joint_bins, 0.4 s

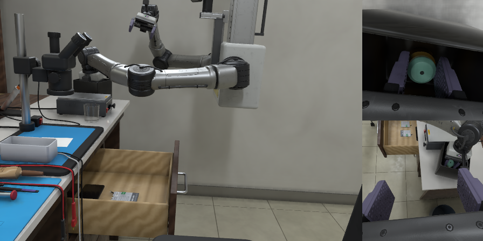R joints 83 31 -35 107 -76 85 -19, 462 -81 556, 13 81 -56, 97 2 25, 94. L joints 83 18 -72 64 -94 97 -63, 647 94 271, -6 -17 -98, -95 31 0, 39. Torso joints 109. Base. Camera 259 1511 565, -1 -96 -27, -100 -1 6

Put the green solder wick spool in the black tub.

128 128 128 128 128 128 128 255 128 128 128 128 128 128 128 178 128 128 128 128
